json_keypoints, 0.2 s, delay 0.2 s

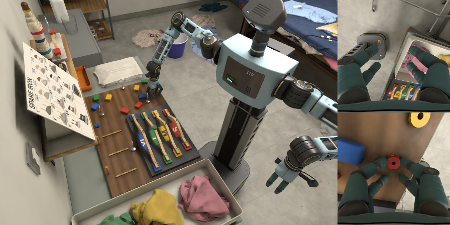R 232 -503 35, 0 0 -100, -100 5 0, 20, tips 19 -18 131, 19 18 132, -19 17 131, -19 -18 131. L 359 379 292, 0 0 -100, 100 0 0, 54, tips 18 35 131, 19 -35 131, -19 -34 131, -19 35 131. Base. Camera 922 362 1091, -46 -48 -75, -74 68 2
{"right": {"points": [232.3, -503.8, 154.9, 252.2, -504.4, 34.9, 211.9, -502.6, 34.9], "thumb": [19.0, -18.1, 131.5], "index": [18.6, 18.4, 131.6], "middle": [-18.6, 17.4, 131.1], "ring": [-18.6, -18.3, 131.0]}, "left": {"points": [359.7, 378.8, 412.1, 396.3, 378.6, 291.9, 322.3, 378.9, 292.2], "thumb": [18.4, 35.3, 131.1], "index": [18.6, -35.0, 130.8], "middle": [-18.6, -34.4, 130.8], "ring": [-18.6, 35.0, 131.0]}, "base": [0.0, 0.0, 0.000]}

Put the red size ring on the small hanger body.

{"right": {"points": [232.1, -503.9, 161.8, 243.6, -504.2, 41.8, 219.9, -503.1, 41.8], "thumb": [19.0, -10.6, 129.2], "index": [18.6, 8.6, 128.2], "middle": [-18.6, 8.0, 128.5], "ring": [-18.6, -9.9, 128.4]}, "left": {"points": [359.5, 378.7, 412.1, 396.4, 378.6, 292.0, 321.9, 378.9, 292.2], "index": [18.6, -35.7, 130.9], "middle": [-18.6, -34.7, 130.8], "ring": [-18.6, 34.8, 130.4]}, "base": [0.0, -0.1, 0.000]}
